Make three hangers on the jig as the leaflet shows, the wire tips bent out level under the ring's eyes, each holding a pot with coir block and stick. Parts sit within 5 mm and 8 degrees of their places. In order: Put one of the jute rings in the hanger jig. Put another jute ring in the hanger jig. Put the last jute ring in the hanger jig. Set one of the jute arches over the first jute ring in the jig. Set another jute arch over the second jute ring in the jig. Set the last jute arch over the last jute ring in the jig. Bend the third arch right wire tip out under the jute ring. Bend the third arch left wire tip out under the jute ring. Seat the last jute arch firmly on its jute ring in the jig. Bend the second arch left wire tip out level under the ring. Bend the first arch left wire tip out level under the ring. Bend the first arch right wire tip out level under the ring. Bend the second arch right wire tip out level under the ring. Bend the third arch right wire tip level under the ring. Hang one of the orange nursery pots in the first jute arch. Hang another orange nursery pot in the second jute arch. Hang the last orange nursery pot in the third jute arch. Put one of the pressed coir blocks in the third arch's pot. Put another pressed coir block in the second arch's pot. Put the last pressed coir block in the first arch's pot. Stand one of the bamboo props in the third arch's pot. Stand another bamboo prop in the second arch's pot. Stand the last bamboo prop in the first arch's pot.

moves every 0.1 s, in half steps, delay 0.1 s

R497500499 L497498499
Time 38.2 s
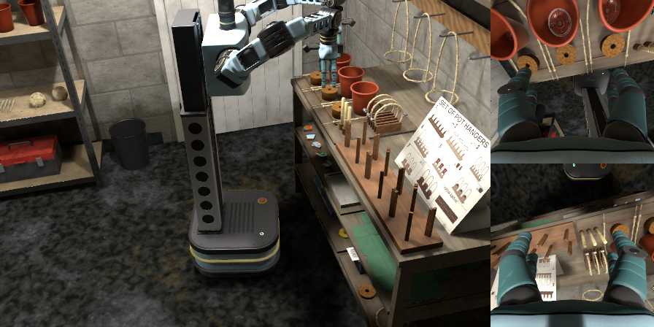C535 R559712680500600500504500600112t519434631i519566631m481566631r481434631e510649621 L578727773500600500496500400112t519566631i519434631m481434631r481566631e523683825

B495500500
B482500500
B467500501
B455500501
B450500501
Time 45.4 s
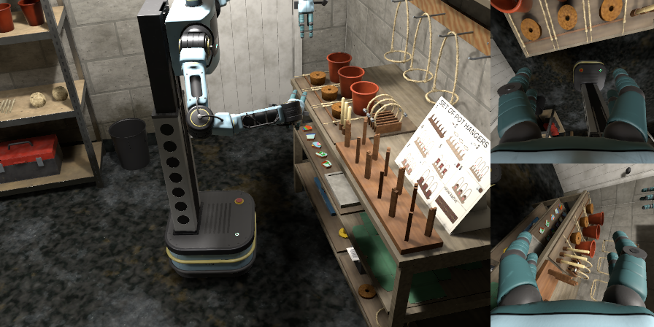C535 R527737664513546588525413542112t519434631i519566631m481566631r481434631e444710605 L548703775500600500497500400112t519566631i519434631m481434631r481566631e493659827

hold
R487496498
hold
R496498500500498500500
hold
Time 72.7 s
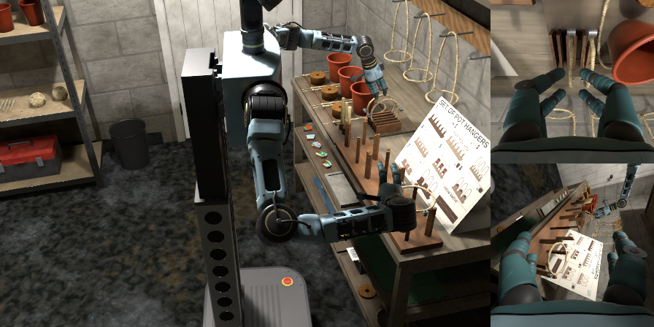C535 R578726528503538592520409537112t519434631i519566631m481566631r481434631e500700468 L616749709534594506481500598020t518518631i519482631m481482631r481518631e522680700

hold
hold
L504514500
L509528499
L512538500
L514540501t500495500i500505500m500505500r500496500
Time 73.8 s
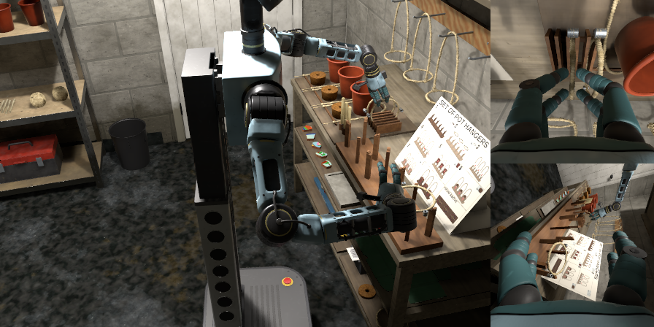C535 R578726528503538592520409537112t519434631i519566631m481566631r481434631e500700468 L620759709534594506481500598007t518512631i519488631m481487631r481514631e528685695

Lt500501500i500500499m500501500r500496501
Li500500499r500498500
Lt500494498i500509497m500507497r500495498
Lt500490496i500515494m500514494r500489494
Lt500487495i500519492m500518492r500485493
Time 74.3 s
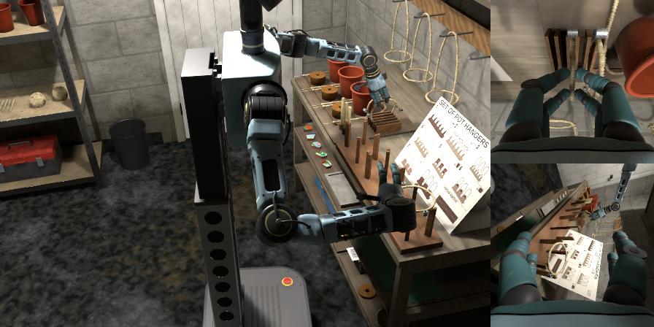C535 R578726528503538592520409537112t519434631i519566631m481566631r481434631e500700468 L620759709534594506481500598003t518510631i519491631m481490631r481510631e528685695

L497486499m500516492r500485493
L497464499t500489495r500486493
L497438499m500514493
L498418497502502499500
L496410489505504497500
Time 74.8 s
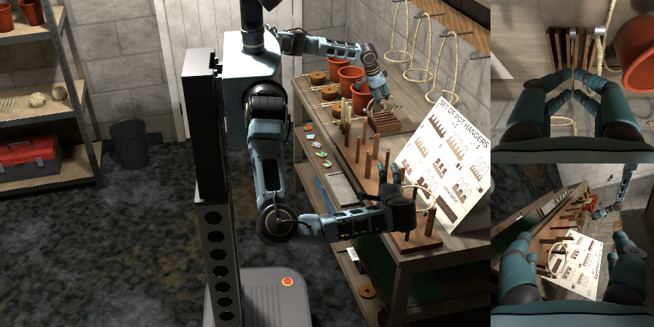C535 R578726528503538592520409537112t519434631i519566631m481566631r481434631e500700468 L620753709534594506481500598000t518509631i519492631m481493630r481508630e526682697

L489416474512510493500
L485432458521516488500
L480454447527522482500
L480470438530526480500
L477480433530528480500
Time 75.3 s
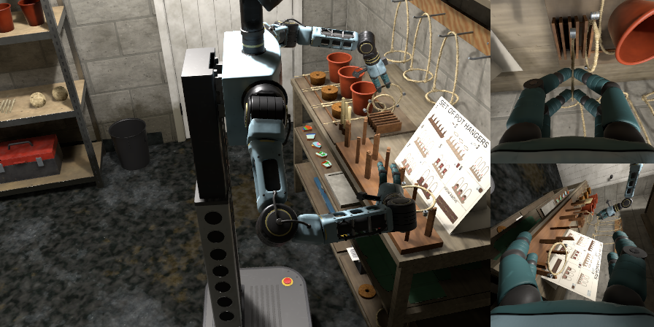C535 R578726528503538592520409537112t519434631i519566631m481566631r481434631e500700468 L618740703540591513488491599000t518509631i519492631m481493630r481508630e520677702

L478482432530530480500
L478484432531528477500i500517491m500513494r500488494
L478484432531528477500
L477484433531528477500
L477482433532528479500
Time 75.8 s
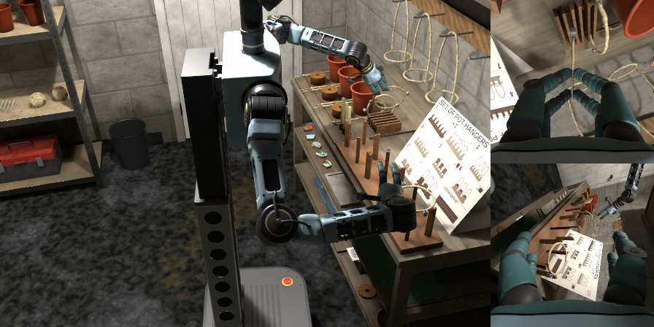C535 R578726528503538592520409537112t519434631i519566631m481566631r481434631e500700468 L614735689559578523506467594000t518509631i519492631m481493630r481508630e513674705

L477482433532528479500
L478484432532528479500
L479484433531528477500
L477488433531528477500
L476488431531528477500
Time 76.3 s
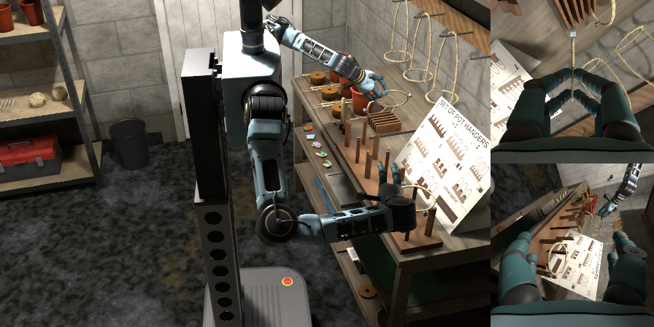C535 R578726528503538592520409537112t519434631i519566631m481566631r481434631e500700468 L610732675574562526517445582000t518509631i519492631m481493630r481508630e511675705

L474492427532528476500
L472496426532528476500
L470500422532528476500
L469506421532528479500e510536485
L467510417532528479500
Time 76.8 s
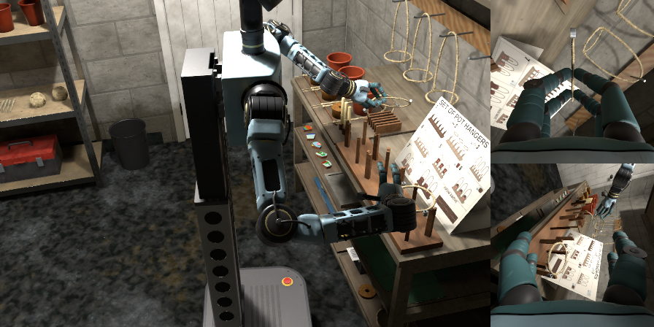C535 R578726528503538592520409537112t519434631i519566631m481566631r481434631e500700468 L606730662586545523521427565000t518509631i519492631m481493630r481508630e511680704

L466514415532528479500t500489495r500489495
L464518412532528476500
L463522410532528476500
L461526407532528476500
L458530404531528477500
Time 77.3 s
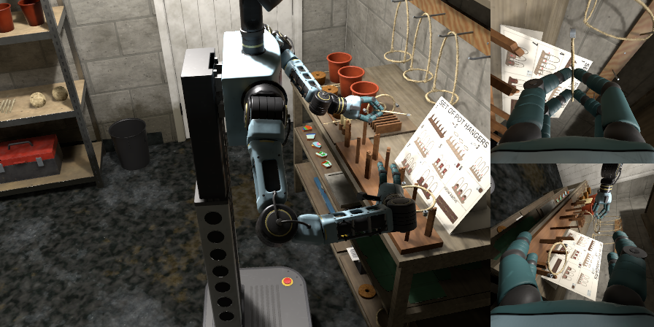C535 R578726528503538592520409537112t519434631i519566631m481566631r481434631e500700468 L599733644595527513519411542000t518509631i519492631m481493630r481508630e513690699

L458532404532528479500
L457534403532528479500
L458534402532530479500
L459536403532530479500
L462538411530526480500
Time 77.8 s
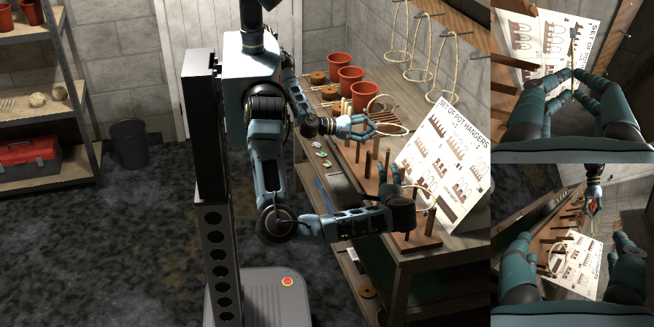C535 R578726528503538592520409537112t519434631i519566631m481566631r481434631e500700468 L590740622600509496509402515000t518509631i519492631m481493630r481508630e514704689

L465544425525522483500i500518490m500512494e513538455
L475550445518516487500
L484552470
L493544488
L496528498
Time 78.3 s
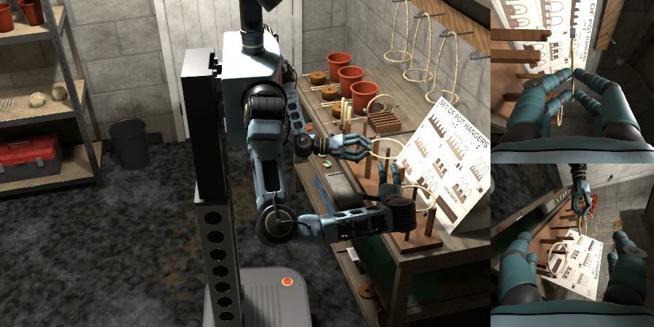C535 R578726528503538592520409537112t519434631i519566631m481566631r481434631e500700468 L585749609599500485500400501000t518509631i519493631m481493630r481508630e515710682

L498512501500502500500
hold
hold
hold
hold
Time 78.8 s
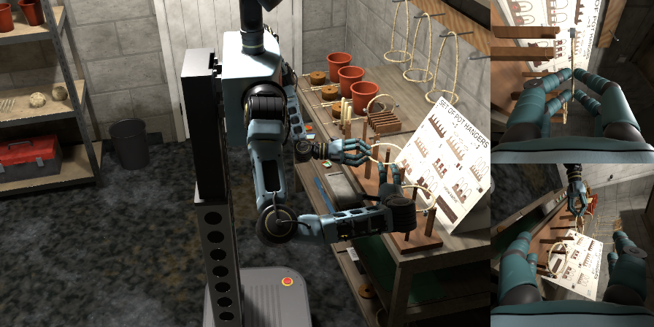C535 R578726528503538592520409537112t519434631i519566631m481566631r481434631e500700468 L585752609599500484500400500000t518509631i519493631m481493630r481509630e516711680

hold
L499500503
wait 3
L499512503501498502500m500512495r500490496
L501524502
L501530502501498502500
L501528502501498502500
L500526500
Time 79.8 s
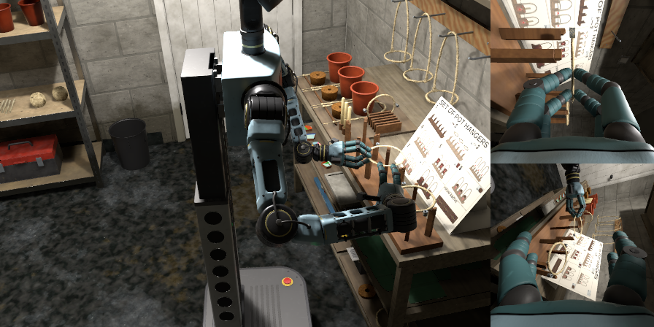C535 R578726528503538592520409537112t519434631i519566631m481566631r481434631e500700468 L585755609599501484501400500000t518509631i519493631m481493631r481509630e516712679

L498522501
L498516501
hold
hold
hold
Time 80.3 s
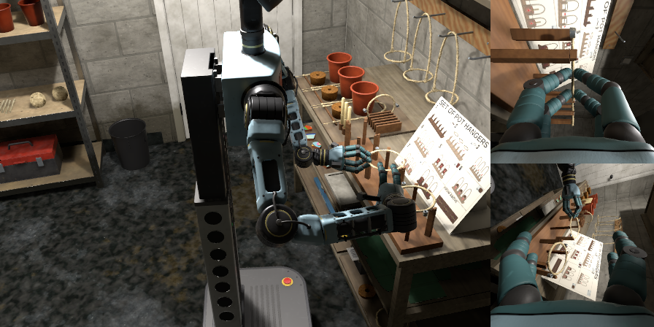C535 R578726528503538592520409537112t519434631i519566631m481566631r481434631e500700468 L586760609599501485501400499000t518509631i519493631m481493631r481509630e515713677

hold
Lt500494498i500509496m500506498r500494498
Lt500499500i500499500m500499500r500501500
Lt500502500i500498500m500498500r500502500
Lt500504500i500496500m500496500r500504500
Lt500509500i500490500m500490500r500510500
Lt500510500m500490500
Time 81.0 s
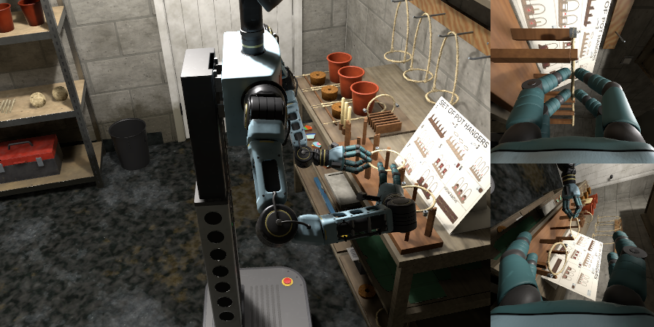C535 R578726528503538592520409537112t519434631i519566631m481566631r481434631e500700468 L586760609599502485501400499007t518512631i519489631m481490631r481512631e515713677

Lt500505500m500493500r500505500
hold
L494498501i500499500
L486498504
L477498504
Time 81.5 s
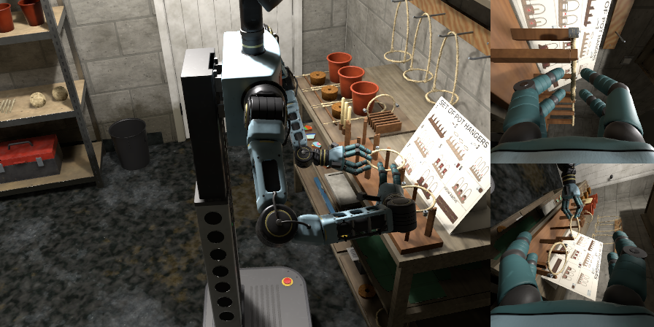C535 R578726528503538592520409537112t519434631i519566631m481566631r481434631e500700468 L585760609599502485501400499022t518519631i519481631m481481631r481519631e515713677

L471496506
L462492506
L451488508
L445486509
L447484508
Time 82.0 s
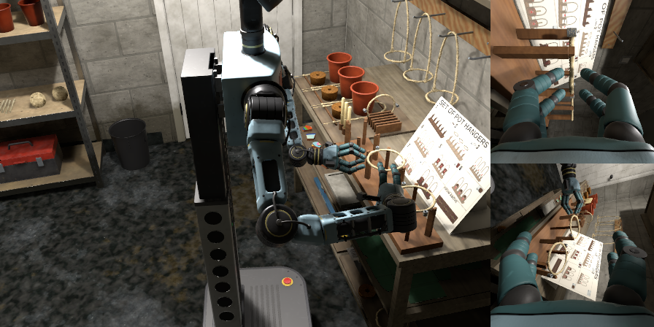C535 R578726528503538592520409537112t519434631i519566631m481566631r481434631e500700468 L578758610599502485502400499022t518519631i519481631m481481631r481519631e512712680

L458488508
L475492505
hold
hold
hold
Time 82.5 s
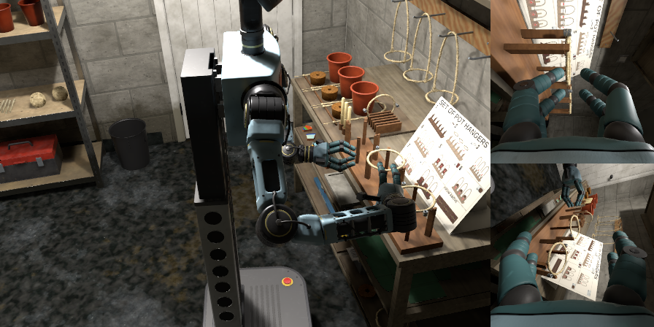C535 R578726528503538592520409537112t519434631i519566631m481566631r481434631e500700468 L572756611599502485502400499022t518519631i519481631m481481631r481519631e509711681

L503490517495494503500t500499500i500502500m500501500
L509480534488490507500i500501500r500499500
L517468557479484512500
L522458573474478515500e500458547
L526452584469474518500
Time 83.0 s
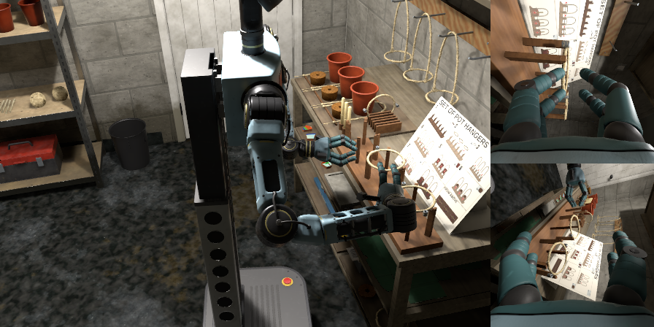C535 R578726528503538592520409537112t519434631i519566631m481566631r481434631e500700468 L574753617599506491506400507020t518518631i519482631m481482631r481518631e509709684

L529446589468472521500
L530444594467472522500
L531444596467470522500
L531446596466470520500
L531448596466470520500
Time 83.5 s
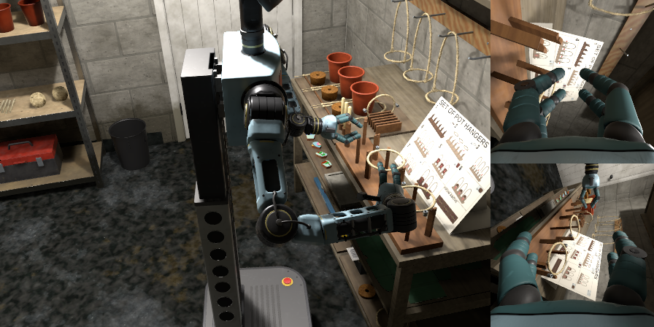C535 R578726528503538592520409537112t519434631i519566631m481566631r481434631e500700468 L581743636597521507518407531020t518518631i519482631m481482631r481518631e508697696

L530452594467470522500
L531458593467470522500
L533464592468470521500
L532472590467470522500
L532480590467470522500
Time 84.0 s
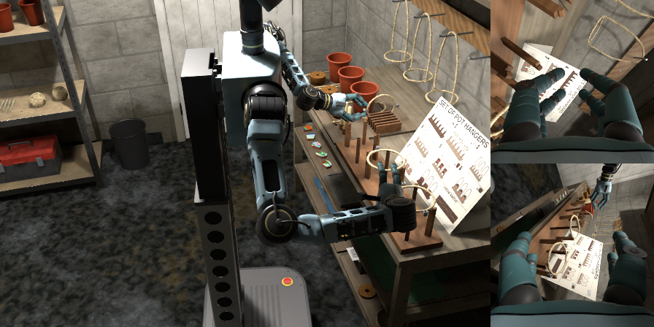C535 R578726528503538592520409537112t519434631i519566631m481566631r481434631e500700468 L588734658589541521522422559020t518518631i519482631m481482631r481518631e506677706

L532486590467470522500
L533492587467470522500
L535498586467470522500
L535506586467470522500
L535512584467470522500
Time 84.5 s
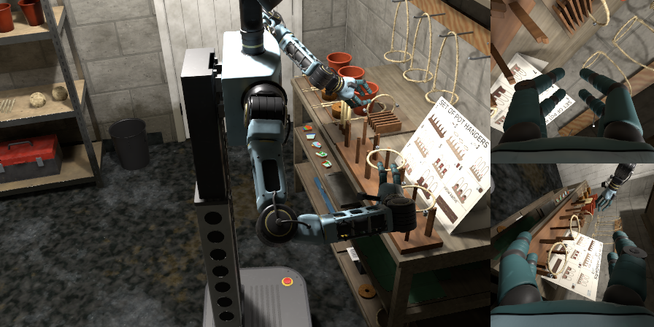C535 R578726528503538592520409537112t519434631i519566631m481566631r481434631e500700468 L595734676576560526519442579020t518518631i519482631m481482631r481518631e504666708

L535516584467470522500
L537522583464470521500
L537526583464470521500
L537526583464472521500
L534528582467472522500
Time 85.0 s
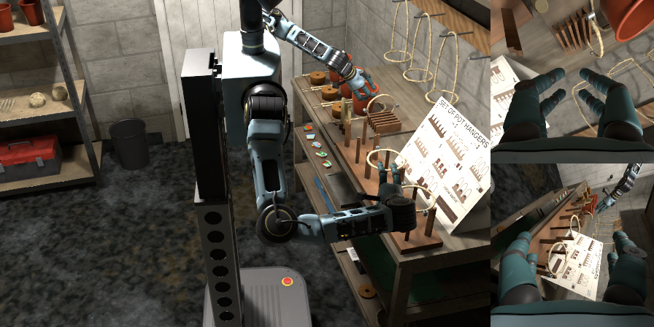C535 R578726528503538592520409537112t519434631i519566631m481566631r481434631e500700468 L602739692561576524509463593020t518518631i519482631m481482631r481518631e505666708

L536528581467472522500
L536528581467470522500
L536526581467470522500
L533526576468472521500e560536476
L530524566471476517500
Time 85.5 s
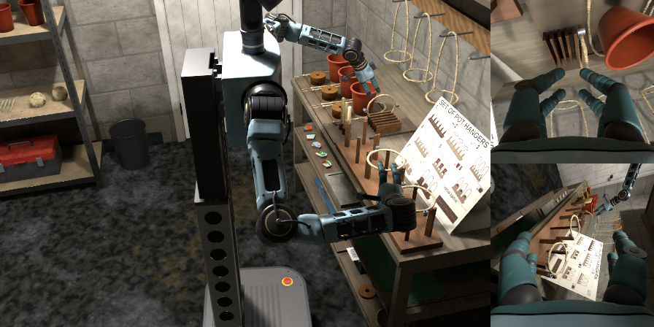C535 R578726528503538592520409537112t519434631i519566631m481566631r481434631e500700468 L611746710542590514492489599020t518518631i519482631m481482631r481518631e514674705

L523518554476480514500
L517514541483484510500
L508508525490490506500
L503504512
hold
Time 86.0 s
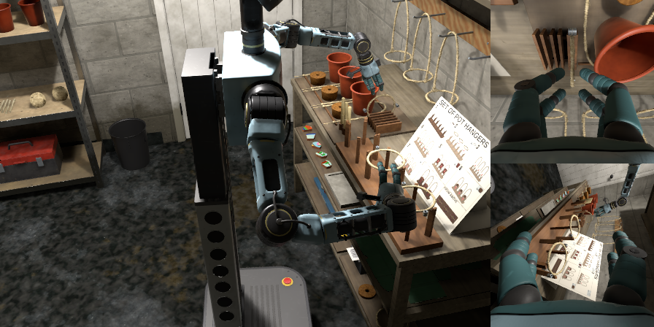C535 R578726528503538592520409537112t519434631i519566631m481566631r481434631e500700468 L614749718534594506482500598020t518518631i519482631m481482631r481518631e522678701

hold
hold
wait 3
L498498497
hold
hold
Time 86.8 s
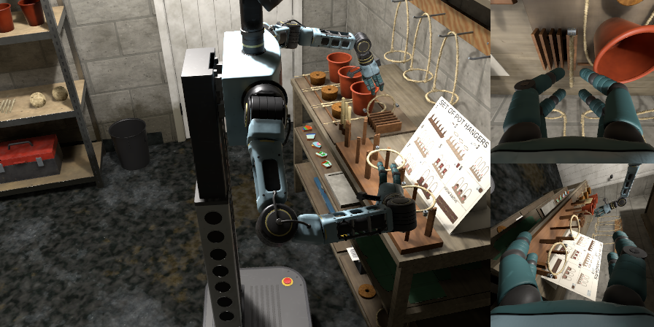C535 R578726528503538592520409537112t519434631i519566631m481566631r481434631e500700468 L615749718534594506482500598020t518518631i519482631m481482631r481518631e523678701

L497498499
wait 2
L502514499
L509528499
L513540499
L514540501t500495500i500506500m500505500r500496500
